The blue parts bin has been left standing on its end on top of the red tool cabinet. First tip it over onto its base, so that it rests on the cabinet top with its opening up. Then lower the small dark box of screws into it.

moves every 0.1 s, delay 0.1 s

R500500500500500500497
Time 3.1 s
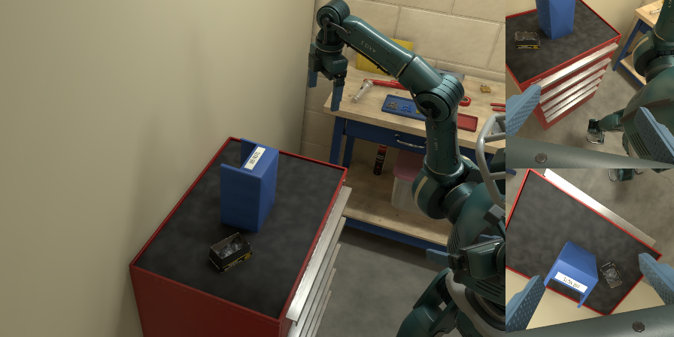C541 R554673524499600501535501406110e612650487 L604687409475562574595501530110e633713327

R497503502501496500500
R492507505503490500494
R488510508504486500500
R487511509504483500495e491503499
R486512510505482500500e490504498
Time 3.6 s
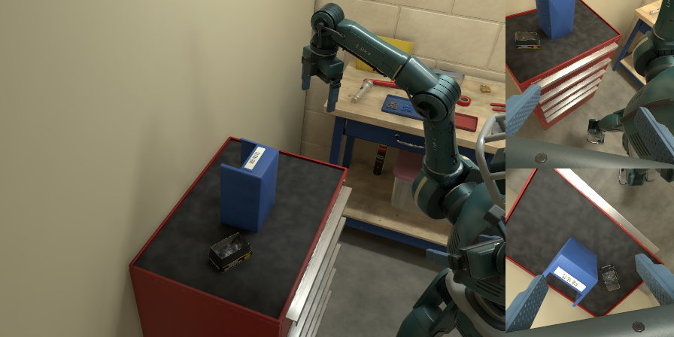C541 R551676527499600505550505413099e610650487 L604687409475562574595501530110e633713327

R485512510505482500496e491504498
R485512510505482500500e492503499
R486512510505482500496e493503499
R486512509505482500500e493504498
R485512509505482500495e490506496
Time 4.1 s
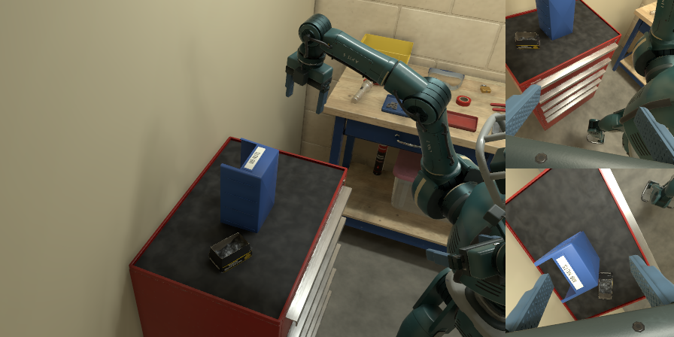C541 R543683532497599514576511436090e605652487 L604687409475562574595501530110e633713327

R485512509505481500500e490505496
R485512510505482501496
R486512510505482501500
R486512509505482500495
R485512509505482500500
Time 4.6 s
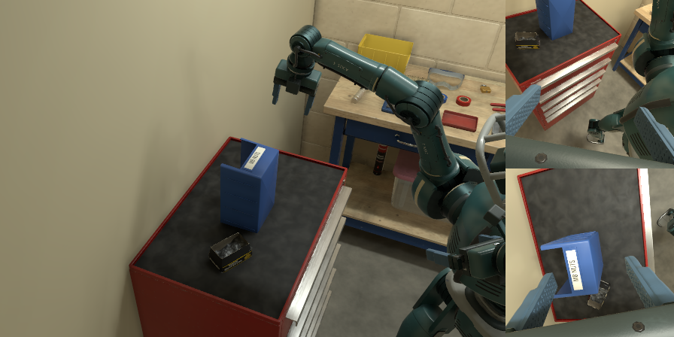C541 R535690538490597521593516468077e601654486 L604687409475562574595501530110e633713327

R484512509505482500496
R485512509505482500500e493504501
R485512509504482500496e491506498
R485512509505482500500
R485512509505482500495
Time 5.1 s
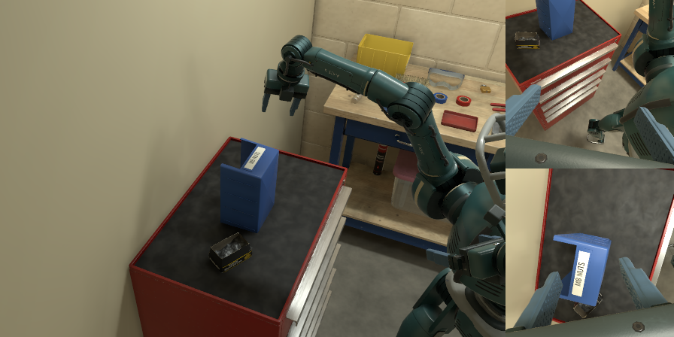C541 R527696543483595525599516503068e597656488 L604687409475562574595501530110e633713327

R485511509505482501500
R485511509505482501496
R485511508505481500500
R485512508505481500496
R485512508504482501500e493504507
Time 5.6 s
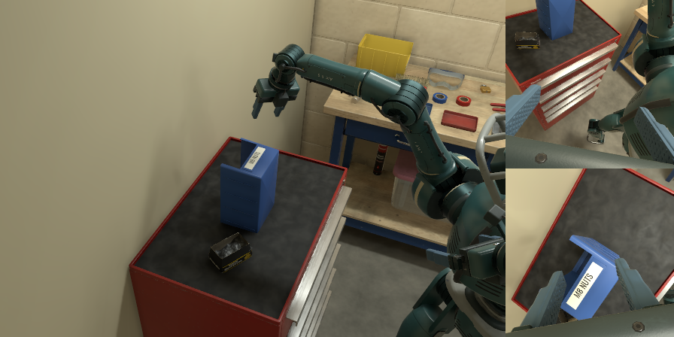C541 R518703548474593527591514539055e595657492 L604687409475562574595501530110e633713327

R485512508504482500497e491506504
R486512507505482500500
R487514507505482501500
R490516505505482501500
R492517503505482500500e498502504
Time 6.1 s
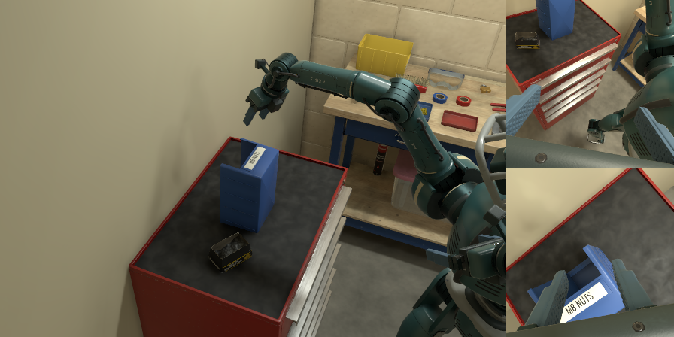C541 R511710552465591524572509569052e592659497 L604687409475562574595501530110e633713327

R494518501505482500500e498502503
R494519501505482500500e498501504
R496517501504483500500e498501505
R496516501504485500500e498501505
R497511500503490500500e499501503
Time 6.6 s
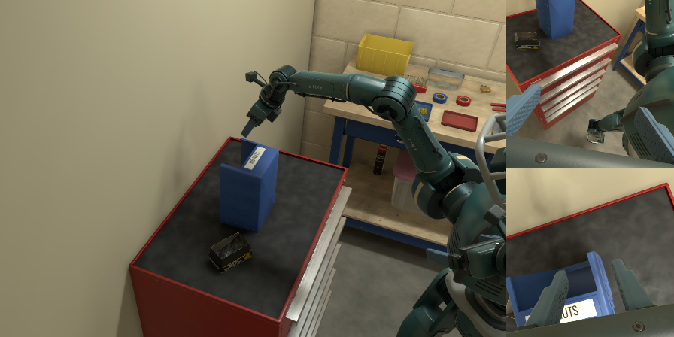C541 R508720553458589520546501589052e591659499 L604687409475562574595501530110e633713327

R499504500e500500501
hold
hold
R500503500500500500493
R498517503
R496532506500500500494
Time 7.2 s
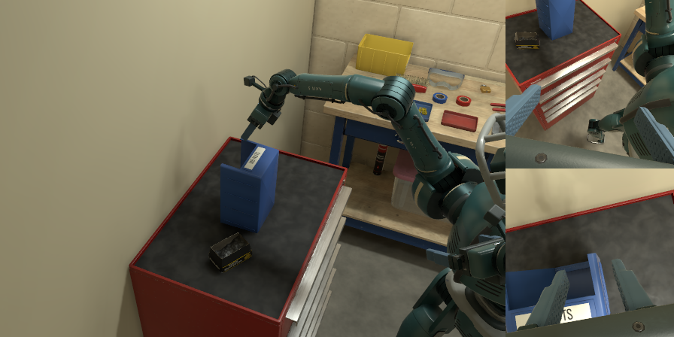C541 R507722553457588519540500592047e591660501 L604687409475562574595501530110e633713327

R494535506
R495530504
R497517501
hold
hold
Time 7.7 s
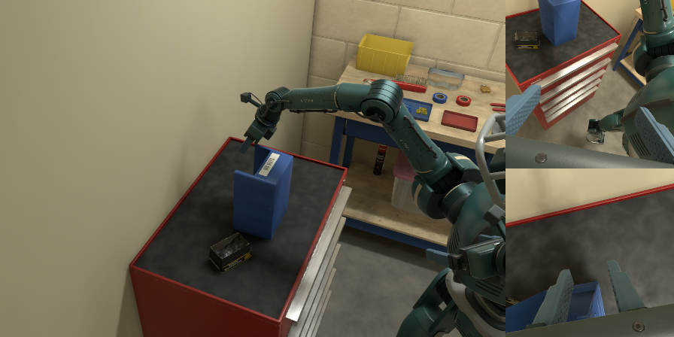C541 R505737555457588519540500592041e585664504 L604687409475562574595501530110e633713327

hold
hold
R504485498
R509470495500500500504
R518465489
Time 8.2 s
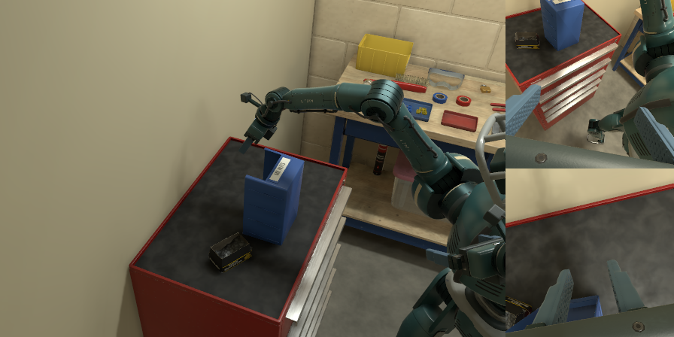C541 R505735555457588519540500592041e587663503 L604687409475562574595501530110e633713327

R526471484500500500504e525483478
R533482479e525486466
R535496476500500500495e521492460
R523516483e509499475
R508533493500501499494
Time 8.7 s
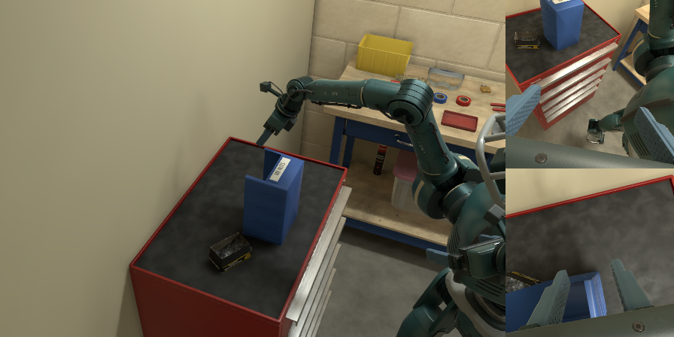C541 R520723545457588519540500592047e599655488 L604687409475562574595501530110e633713327

R498536500499501499500
R496529502
R498515501
hold
hold
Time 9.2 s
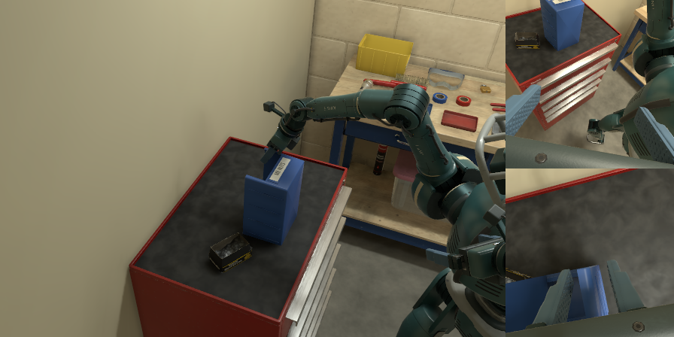C541 R521737544457588519541500591041e595657489 L604687409475562574595501530110e633713327

R500500500
R500500500500500500481
R502500498
R504500497500499500463
R503500498
hold
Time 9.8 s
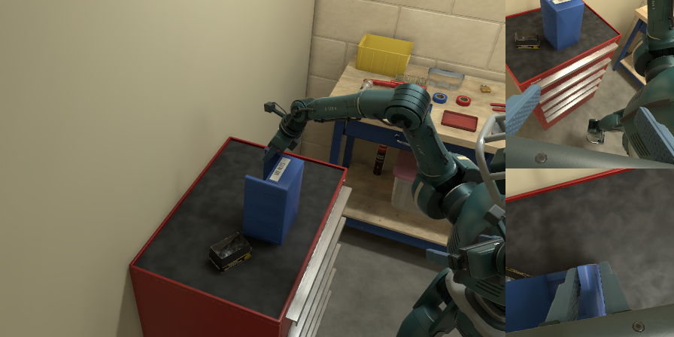C541 R521737543457588519540500591020e596657488 L604687409475562574595501530110e633713327

hold
hold
hold
R501499500500500501500
R506491499501500504500
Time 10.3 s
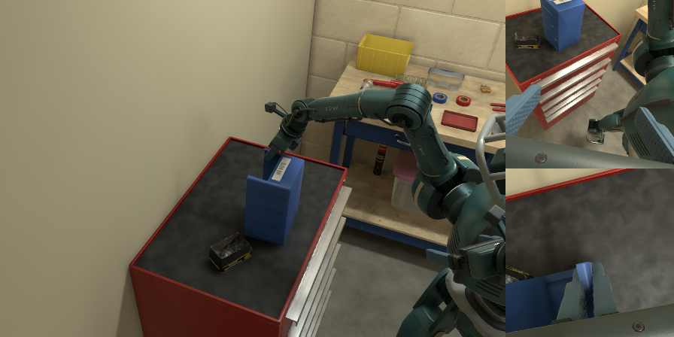C541 R522737543457588519540500592009e596657488 L604687409475562574595501530110e633713327

R510483498503500509500e523488494
R510479503504500512500e526487498
R506480512504500513500e523488511
R497485525505499515500e519489531
R491490532505500515500e518491552
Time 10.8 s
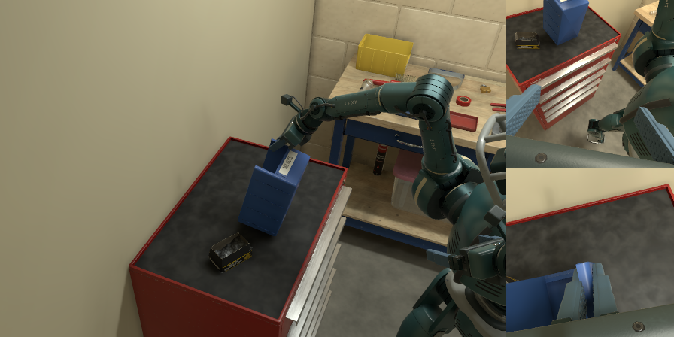C541 R525728546440576527540500592009e607651488 L604687408475562575595501530110e633713327

R492495526503500510500e514496549
R494497516501500506500e507500532
R495497510500500505500e501501518
R495498510500500504500e497502510
R496500512501500503500e488504496
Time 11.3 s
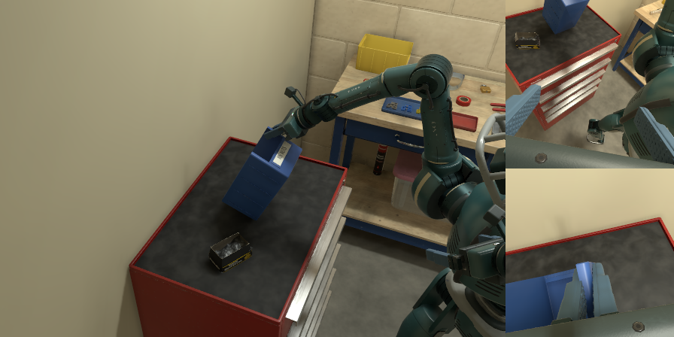C541 R521726558429564531541501591009e613649508 L604687409475562575595501530110e633713327

R496500512502500504500e481505483
R495498511502500506500e479506481
R495499512502500506500e477509484
R491501523503500509500
R488503533505500514500
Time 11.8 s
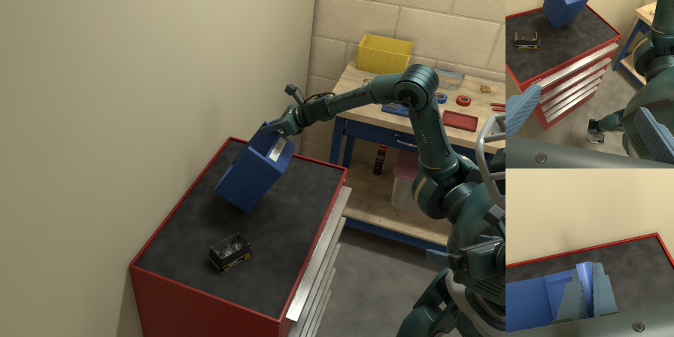C541 R519726565423555533540500592009e603652502 L604687409475562574595501531110e633713327

R493507532506500516500
R502510523506501516500
R518513509505501513500e479518504
R531516495503500508500e490509503
R538520486500500502500e498501500
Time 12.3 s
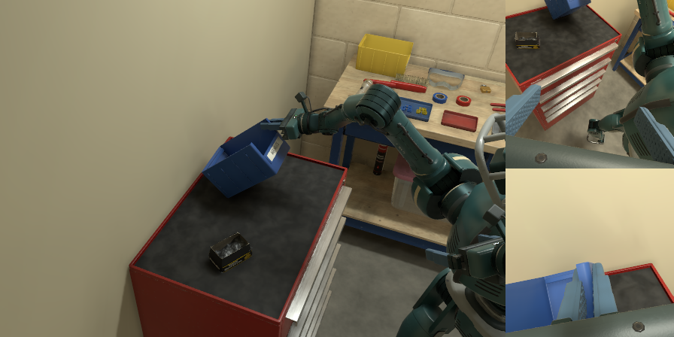C541 R521732576412529539541500591009e584665501 L604687409475562574595501531110e633713327

R542526483497500495500e502498500
R542534483495500489500e503498500
R539538483494500487500e501500502
R536540484493500487500e497504505
R532540485493499487500e493508509
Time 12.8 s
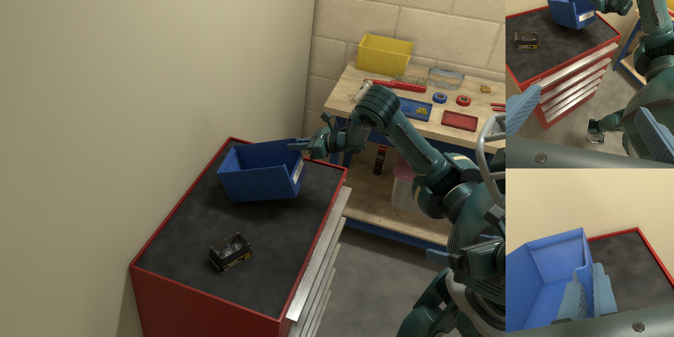C541 R542747567416539538541500591008e583666501 L604687409475562574595501530110e633713327

R526538488494499489500e491511511
R520533491496500491500e491513511
R514526494497500493500e491511509
R510520496498499494500e493509508
R506513498e496506502
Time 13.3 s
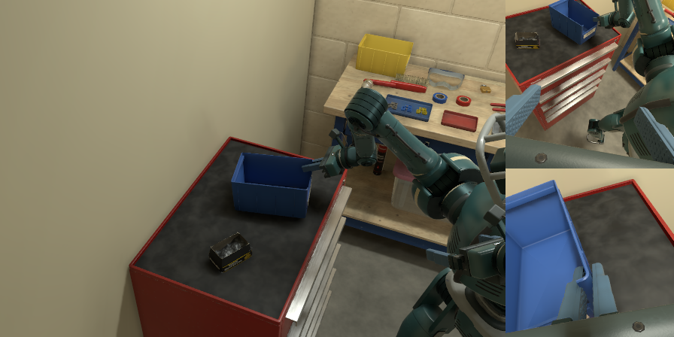C541 R553764562423554534541502591009e578671507 L604687409475562574595501530110e633713327

Re499502498
R500501500502500498500
hold
hold
R499503501
R499504501502500498522
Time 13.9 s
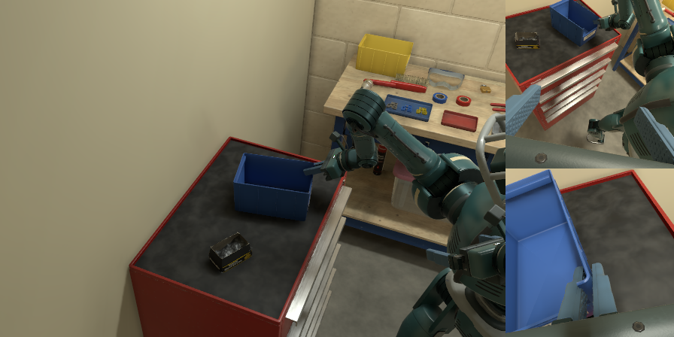C541 R554767562423555533541502591008e577673508 L604687409475562574595501530110e633713327

hold
R499503501
R500500500501500500500
R501496499500500500500
R505483497498499496500
